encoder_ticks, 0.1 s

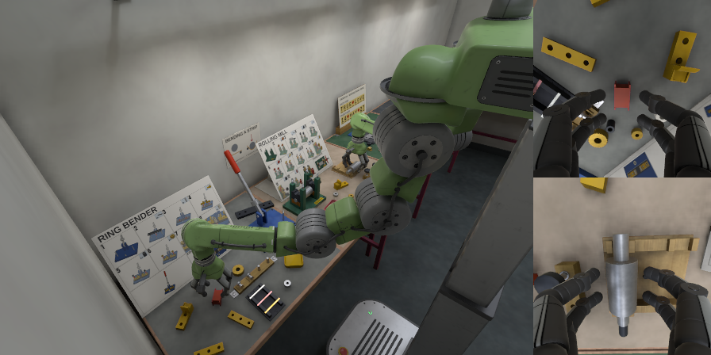R joints 30 7 50 27 31 -100 1, 494 -435 35, -1 1 -100, 100 0 -1, 56, tips 19 -36 146, 18 36 146, -18 36 147, -18 -36 147. L joints 40 8 36 50 141 116 -38, 446 503 66, 0 0 -100, 76 65 0, 43, tips 18 29 147, 18 -29 147, -18 -29 147, -18 29 146. Torso joints 825. Base. Camera -61 698 841, 61 -55 -58, -71 -71 -7
2390,2125,2613,2350,2402,905,2062,56,19,-36,146,18,36,146,-18,36,147,-18,-36,147,2503,2140,2463,2618,3658,3365,1614,43,18,29,147,18,-29,147,-18,-29,147,-18,29,146,825,0,0,2048

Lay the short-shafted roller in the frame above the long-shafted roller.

2390,2126,2603,2351,2396,919,2056,57,19,-36,146,18,36,146,-18,36,147,-18,-36,147,2504,2139,2463,2618,3658,3366,1614,43,18,30,147,18,-30,147,-18,-30,147,-18,30,147,825,0,0,2048
